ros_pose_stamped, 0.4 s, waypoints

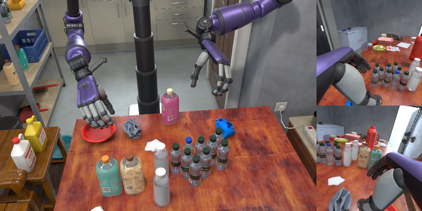R 566 -205 150, 21 45 -87, 98 -3 21, 99, tips 26 20 218, 37 145 220, 7 146 219, -22 145 213, -48 149 191. L 563 296 300, 47 -38 -79, -75 -65 -13, 113, tips 27 -14 218, 37 -153 220, 7 -154 219, -22 -154 213, -48 -157 191. Camera 1725 23 1132, -78 2 -63, 6 100 -4
right_pose: {position: {x: 0.5661, y: -0.2046, z: 0.1503}, orientation: {x: -0.677, y: -0.690, z: -0.240, w: 0.086}}
right_gripper: {position: 0.0989}
right_thumb: {thumb_x: 0.0265, thumb_y: 0.0201, thumb_z: 0.2175}
right_index: {index_x: 0.0366, index_y: 0.1447, index_z: 0.2197}
right_middle: {middle_x: 0.0071, middle_y: 0.1456, middle_z: 0.2193}
right_ring: {ring_x: -0.0217, ring_y: 0.1454, ring_z: 0.2127}
right_little: {little_x: -0.0481, little_y: 0.1493, little_z: 0.1913}
left_pose: {position: {x: 0.5628, y: 0.2957, z: 0.2999}, orientation: {x: 0.852, y: -0.413, z: 0.313, w: 0.073}}
left_gripper: {position: 0.1127}
left_thumb: {thumb_x: 0.0267, thumb_y: -0.0144, thumb_z: 0.2176}
left_index: {index_x: 0.0366, index_y: -0.1527, index_z: 0.2197}
left_middle: {middle_x: 0.0072, middle_y: -0.1538, middle_z: 0.2192}
left_ring: {ring_x: -0.0216, ring_y: -0.1542, ring_z: 0.2127}
left_little: {little_x: -0.0479, little_y: -0.1574, little_z: 0.1907}

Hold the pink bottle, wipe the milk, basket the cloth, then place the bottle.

right_pose: {position: {x: 0.5298, y: -0.1630, z: 0.1301}, orientation: {x: -0.648, y: -0.732, z: -0.198, w: 0.068}}
right_gripper: {position: 0.0955}
right_thumb: {thumb_x: 0.0267, thumb_y: 0.0208, thumb_z: 0.2174}
right_index: {index_x: 0.0366, index_y: 0.1425, index_z: 0.2195}
right_middle: {middle_x: 0.0071, middle_y: 0.1423, middle_z: 0.2191}
right_ring: {ring_x: -0.0217, ring_y: 0.1443, ring_z: 0.2127}
right_little: {little_x: -0.0479, little_y: 0.1472, little_z: 0.1905}
left_pose: {position: {x: 0.4592, y: 0.2418, z: 0.2243}, orientation: {x: 0.829, y: -0.509, z: 0.222, w: 0.068}}
left_gripper: {position: 0.1163}
left_thumb: {thumb_x: 0.0268, thumb_y: -0.0107, thumb_z: 0.2175}
left_index: {index_x: 0.0366, index_y: -0.1533, index_z: 0.2196}
left_middle: {middle_x: 0.0072, middle_y: -0.1530, middle_z: 0.2192}
left_ring: {ring_x: -0.0217, ring_y: -0.1539, ring_z: 0.2127}
left_little: {little_x: -0.0482, little_y: -0.1577, little_z: 0.1902}
